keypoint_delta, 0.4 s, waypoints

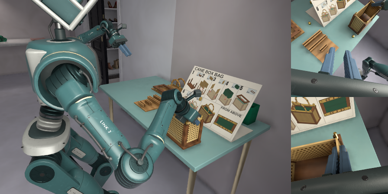R 231 416 699, 62 70 37, 51 1 -86, 3. L -98 201 1101, 63 71 -32, -45 0 -89, 20. Base. Camera 1321, 1 40 92, 100 -2 0

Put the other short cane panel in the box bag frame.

R500510500502500496498500504 L500499500 B500500500
